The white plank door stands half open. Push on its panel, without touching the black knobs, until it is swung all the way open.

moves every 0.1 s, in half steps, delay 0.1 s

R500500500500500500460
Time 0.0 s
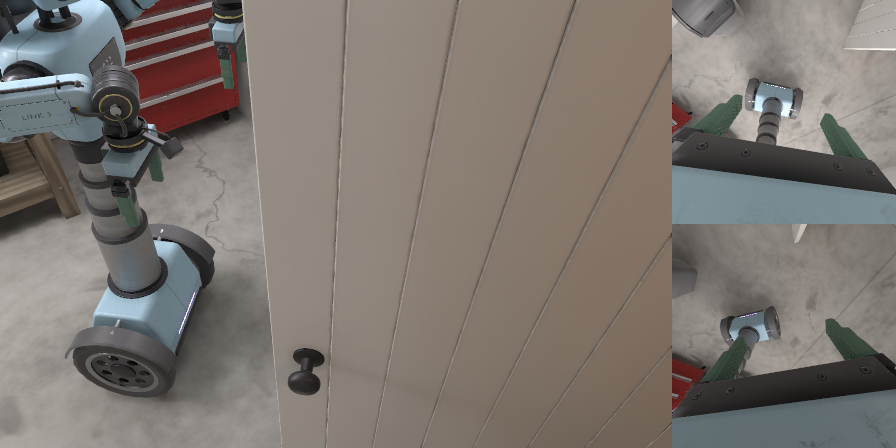C545 R419673431500600500487500401110e346623417 L447665530499600499488499401110e425623601

R502498486499500494460
R505496461498500484460
R509492439497500474460
R511490426496500468460
R513490422494500465460
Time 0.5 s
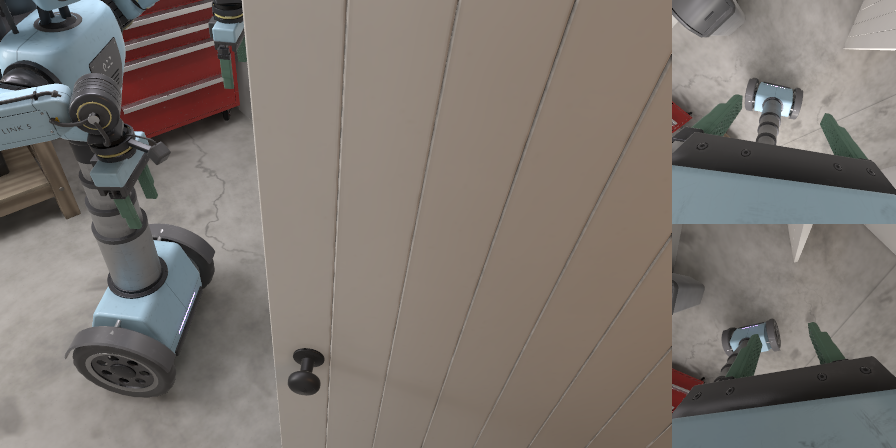C545 R421672419517598499488501401052e339633412 L447665530499600499488499401110e425623601

R515490422494500465460
R517490423494500465463
R519490425494502465500
R524490429494502465500e539644487
R526490432496500464500e546628500
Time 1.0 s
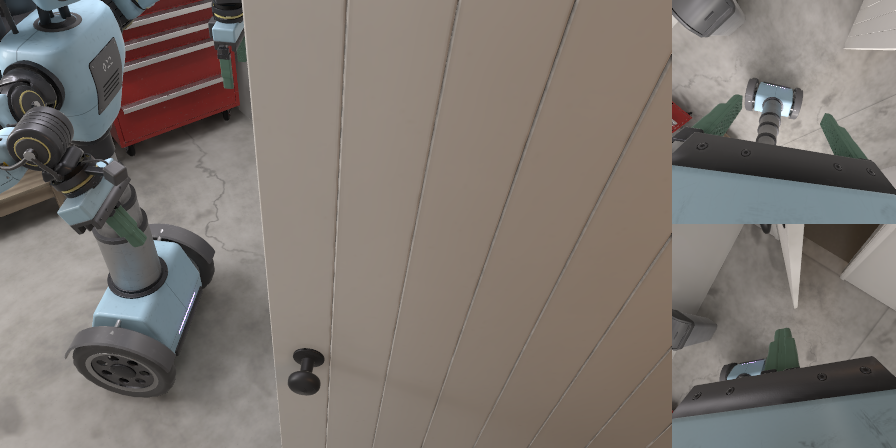C545 R427669399550586494488500401000e339665405 L447665530500600499488499401110e425623601

R528490434496500464500
R529488436494502465500
R535486437494502465500
R539486439494500465500
R545484442494500465500
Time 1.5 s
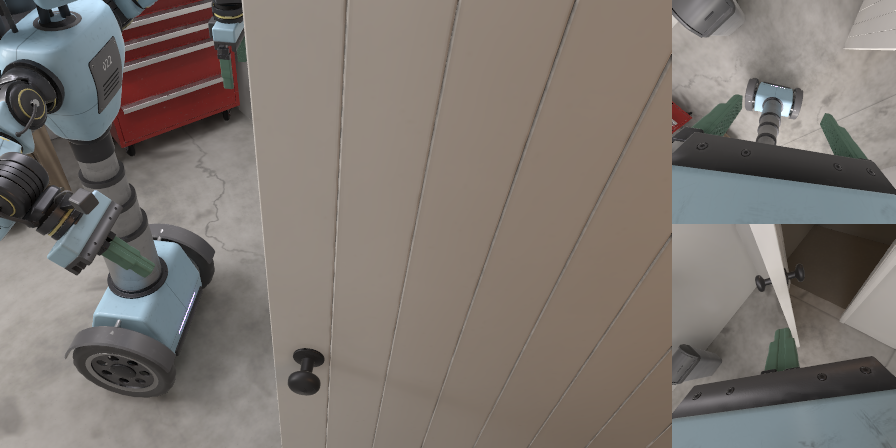C545 R436665381576564492489501401000e345682408 L447666530499600499488499401110e425623601

R550482448494502465500
R556480449494502465500
R562478448496500464500
R569476451495500462500
R575474453495500462500
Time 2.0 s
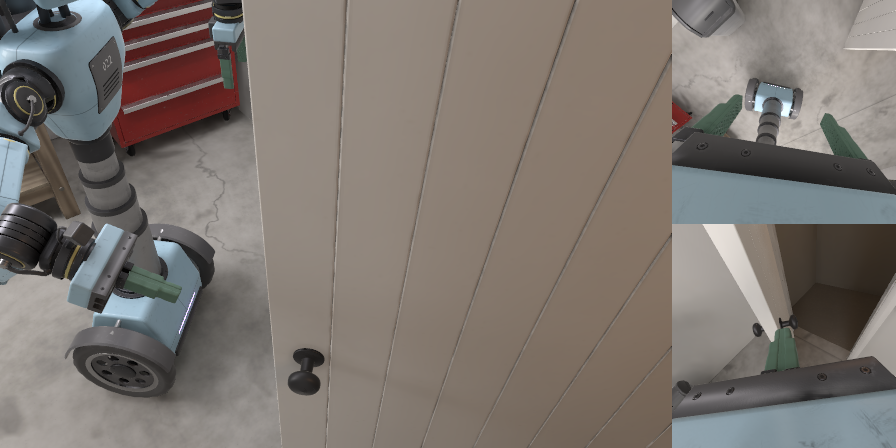C545 R453660367593535490489500401000e355686410 L447665530500600499488499401110e425623601

R570478461496500468500
R561480468497502474500
R540488481496502484500
R515494494497500492500
hold
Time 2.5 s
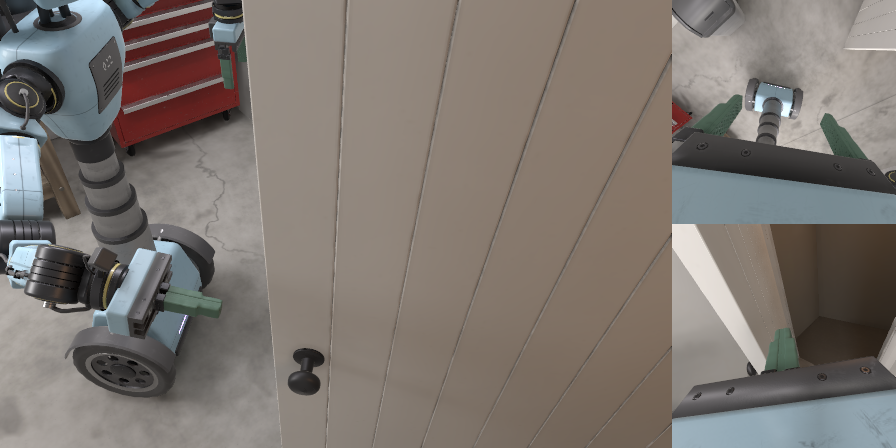C545 R466656361598516489489499401000e367685413 L447665530500600499488499401110e425623601

hold
R506498499
R540498497502500500500
R574498499
R581496504
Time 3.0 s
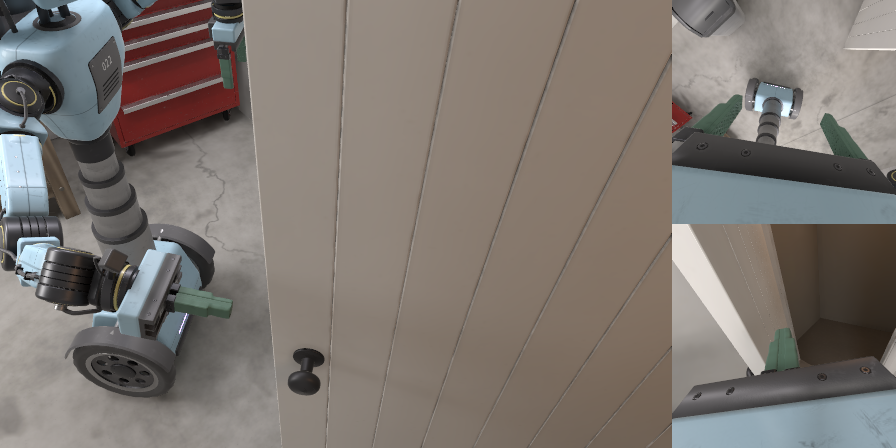C545 R474655361598515489489500401000e375681415 L447665530500600499488499401110e425623601

R566496510
R546496515
R533498520
R524500529
R514498535
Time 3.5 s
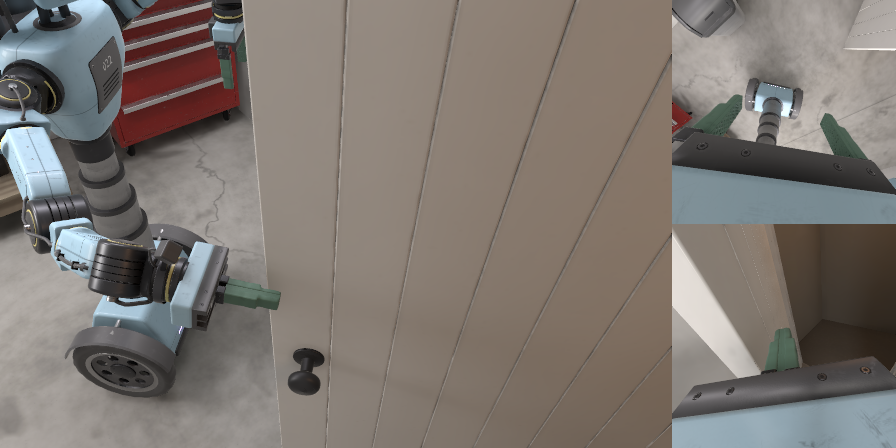C545 R487654366598515489489500401000e384677419 L447666530499600499488499401110e425623601

R509500539500496498500
R507500543502488496500
R509500557501482494500
R515500577499478492500
R521500592499474492500
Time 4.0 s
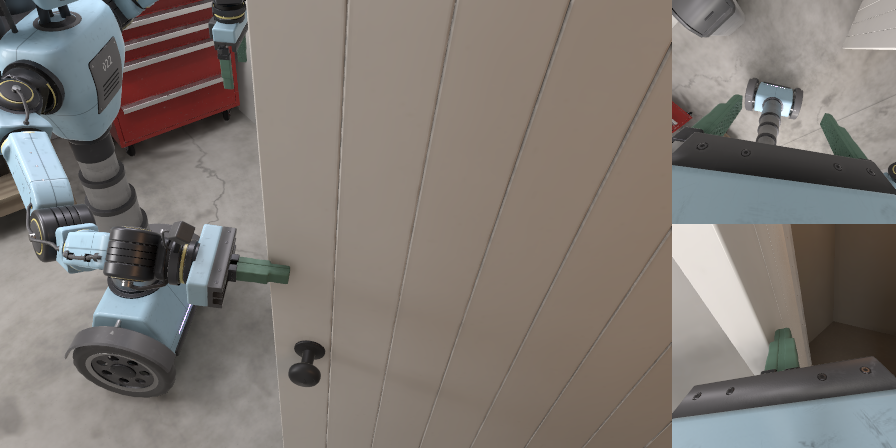C545 R489654380599511501500501400000e383684421 L447665530499600499488499401110e425623601

R524500598501472492500
R526500602501472492500
R525500594499474494500
R515498559500484496500
hold
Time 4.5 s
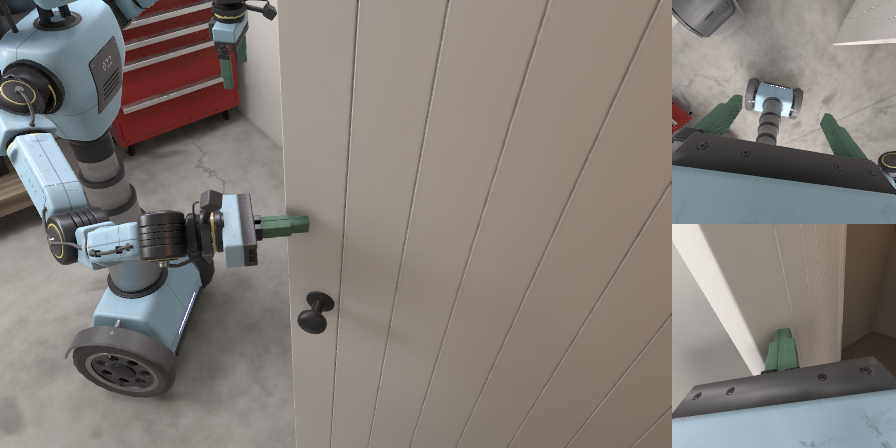C545 R495654404597505523523500403000e387690426 L447665530499600499488499401110e425623601

hold
hold
hold
R500500500
hold
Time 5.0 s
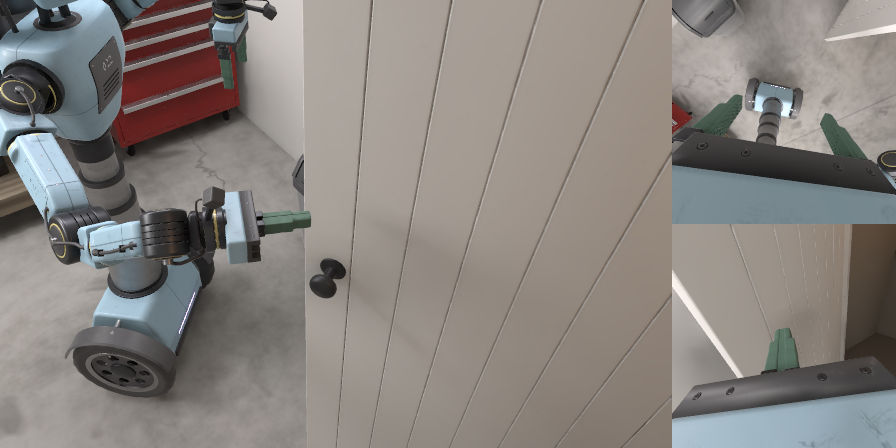C545 R495654404597505523523500403000e387690426 L447665530499600499488499401110e425623601

hold
hold
hold
hold
hold
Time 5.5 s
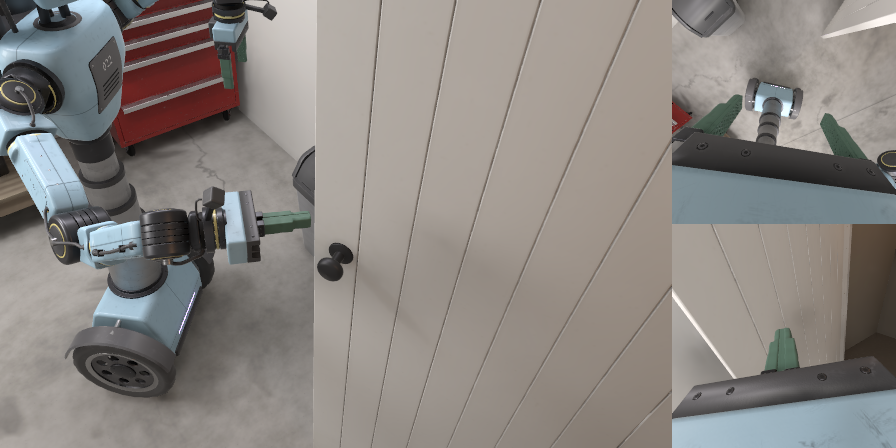C545 R495654404597505523523500403000e387690426 L447665530499600499488499401110e425623601

hold
R503500506500498500500
R515502539502488498500
R529504575501476494500
R538502596501476494500
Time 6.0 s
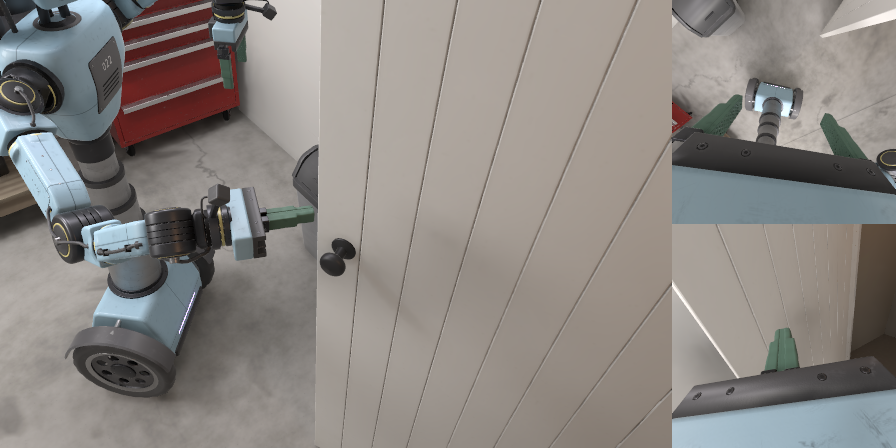C545 R499654415594502534534500406000e390691429 L447665530499600499488499401110e425623601

R538500598503480494500
R532500579503486494500
R525500557502492496500
R522500548502494498500
R522500548502496498500
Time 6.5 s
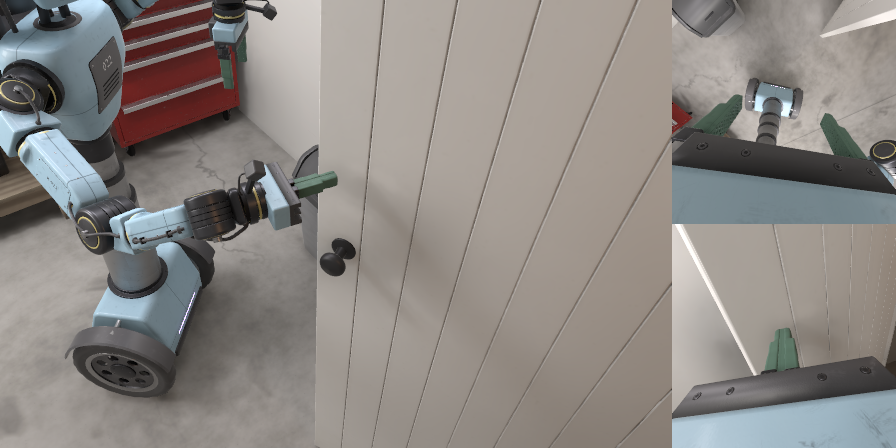C545 R506654433590498543543500410000e397693437 L447665530499600499488499401110e425623601

R530500561502496498500
R542500580502494496500
R561500607502492496500
R571502618502494496500
R577502622503498496500
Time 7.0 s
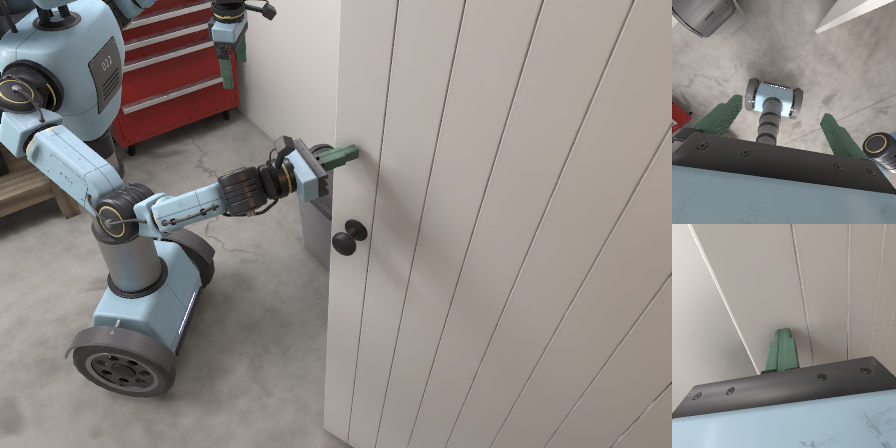C545 R520654460587493548548500412000e406692449 L447665530499600499488499401110e425623601

R581502623503502496500
R586500629502508498500
R586502631500514500500
R572500612498516502500
R556500584498518504500
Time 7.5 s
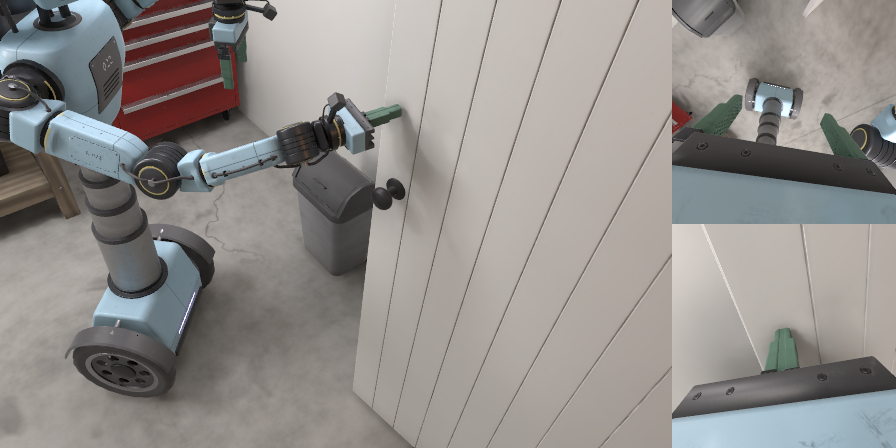C545 R539654490591492540540500408000e418682472 L447665531499600499488499401110e425623601

R551500568500520504500
R543502559500518504500
R524502535
hold
R501502494500502500500
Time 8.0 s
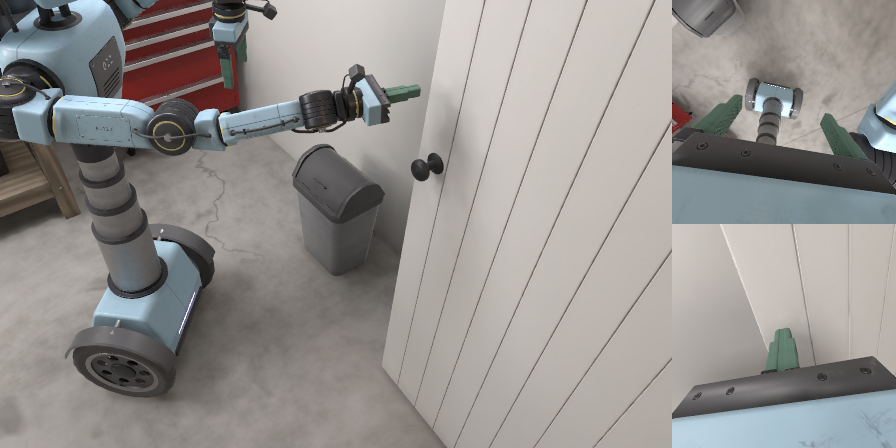C545 R547654503595494529530501404000e421669484 L447665530499600499488499401110e425623601

hold
hold
hold
hold
R482498488
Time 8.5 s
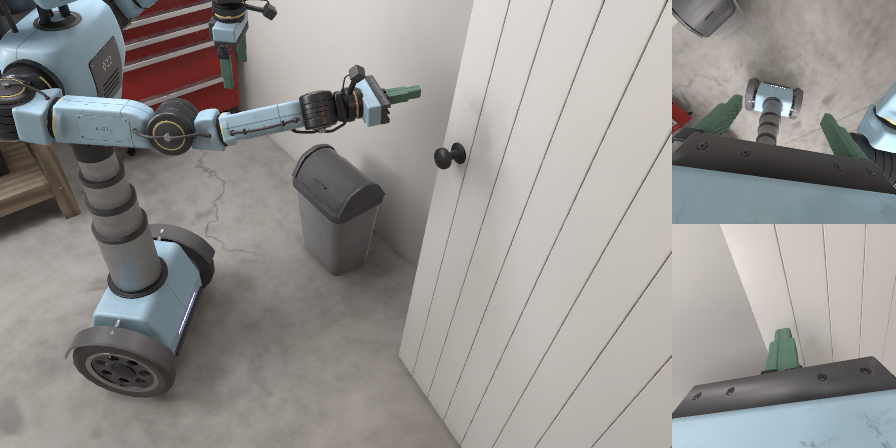C545 R547654503596494529529500404000e421669484 L447665530499600499488499401110e425623601

R463498480
R453502476500500500540
R438498469500500500540
R423498461500500500540
R414498456500500500540
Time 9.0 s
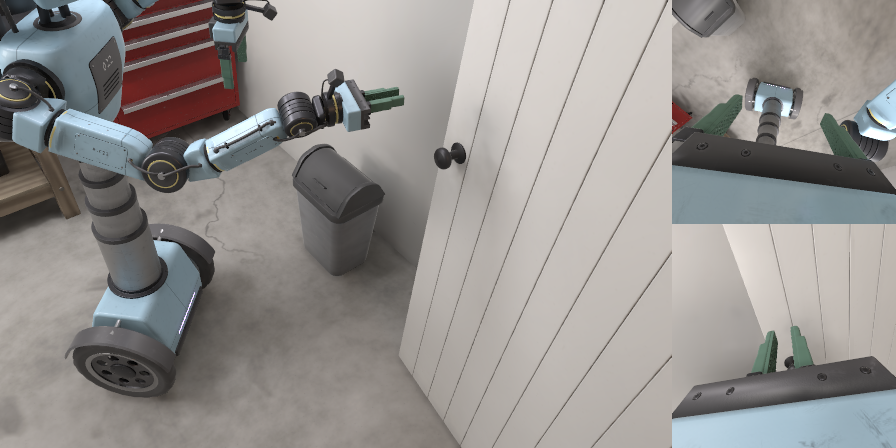C545 R533654495596494529529500404035e415693474 L447665530499600499488499401110e425623601

R416498458500500500540
R429500464500500500540
R449500476500498498540
R472498487500498498532
hold
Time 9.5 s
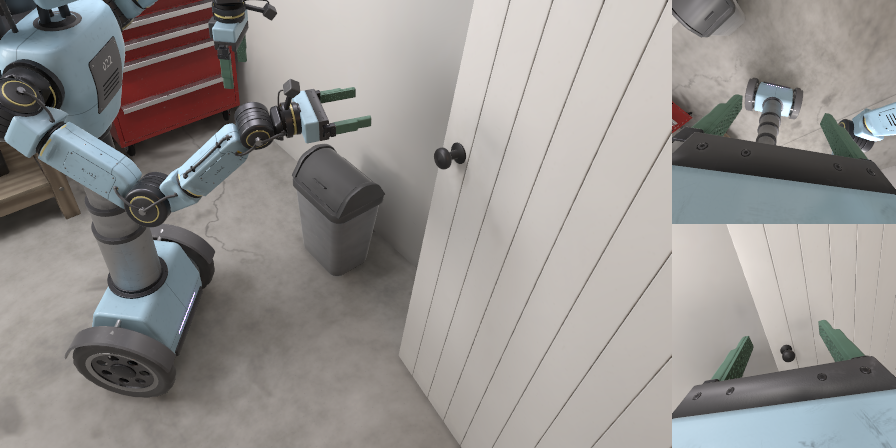C545 R516654486596494529529500404110e406706467 L447665530499600499488499401110e425623601

hold
hold
R500500500
hold
hold
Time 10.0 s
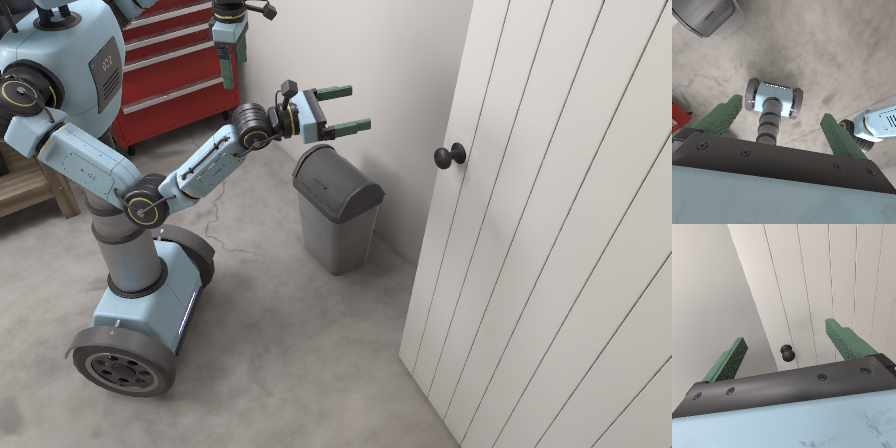C545 R516654486596494529529500404110e406706467 L447665530499600499488499401110e425623601

hold
hold
hold
hold
hold
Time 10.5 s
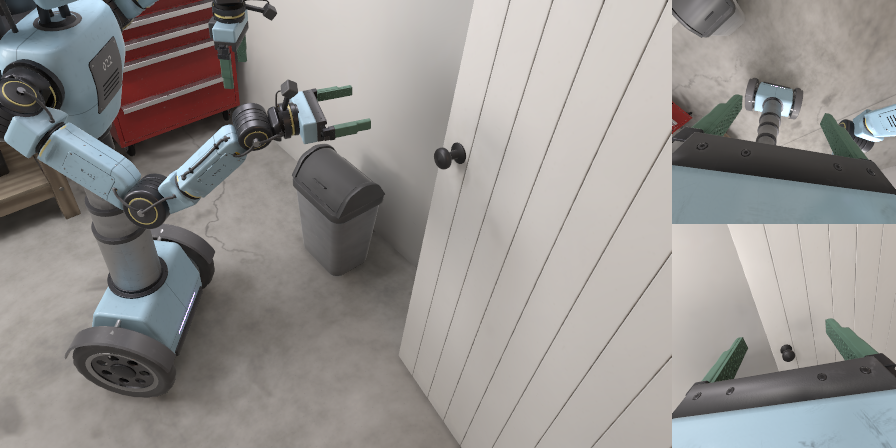C545 R516654486596494529529500404110e406706467 L447665530499600499488499401110e425623601

done
